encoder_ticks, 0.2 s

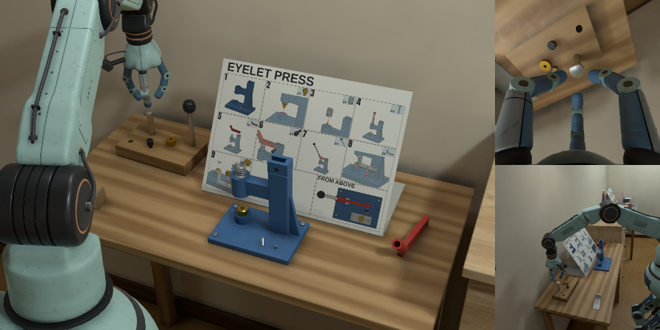R joints -13 50 61 -2 62 -8, 619 144 918, 1 0 -100, 93 37 1, 34, tips 0 -25 146, 22 12 147, -22 13 146. Torso joints 279. Base. Camera -676 -530 1748, 77 26 -59, 29 -96 -4
1901,2611,2739,2025,2752,1956,34,0,-25,146,22,12,147,-22,13,146,279,0,0,2048

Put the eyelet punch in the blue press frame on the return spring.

1902,2609,2745,2025,2747,1955,35,0,-25,146,22,13,146,-22,13,146,279,0,0,2048
